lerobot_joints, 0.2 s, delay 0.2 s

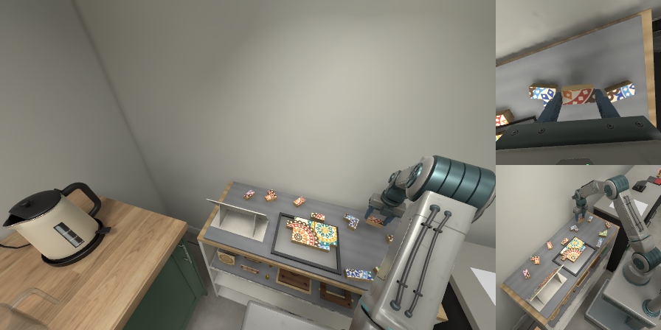R joints 22 47 0 84 1 48 -9, 607 -230 884, 1 0 -100, -25 -97 0, 58. Torso joints 532. Base. Camera 7 173 1555, 75 22 -62, 28 -96 0
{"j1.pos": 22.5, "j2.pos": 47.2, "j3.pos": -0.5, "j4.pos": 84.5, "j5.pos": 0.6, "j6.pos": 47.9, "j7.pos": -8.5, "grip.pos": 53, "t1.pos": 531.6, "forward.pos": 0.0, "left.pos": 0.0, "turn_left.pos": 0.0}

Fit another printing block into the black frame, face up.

{"j1.pos": 16.9, "j2.pos": 34.6, "j3.pos": 0.3, "j4.pos": 102.8, "j5.pos": -0.3, "j6.pos": 42.5, "j7.pos": -5.8, "grip.pos": 44, "t1.pos": 531.5, "forward.pos": 0.1, "left.pos": 0.0, "turn_left.pos": 0.0}
